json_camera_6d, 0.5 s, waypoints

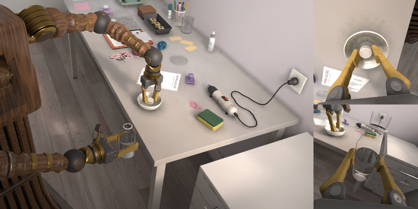R -99 127 1082, 73 -21 65, 65 51 -56, 51. L -29 -25 1360, -8 78 62, -85 27 -45, 30. Camera 865, 8 -78 -62
{"right": {"position": [-0.099, 0.127, 1.082], "rotation": [0.214, -0.831, -0.513, 0.646, 0.514, -0.564], "gripper": 0.051}, "left": {"position": [-0.029, -0.025, 1.360], "rotation": [0.525, 0.562, -0.638, -0.847, 0.275, -0.455], "gripper": 0.030}}

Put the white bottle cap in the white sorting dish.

{"right": {"position": [-0.099, 0.127, 1.081], "rotation": [0.213, -0.831, -0.514, 0.646, 0.514, -0.564], "gripper": 0.047}, "left": {"position": [-0.031, -0.015, 1.369], "rotation": [0.525, 0.562, -0.640, -0.847, 0.274, -0.455], "gripper": 0.024}}
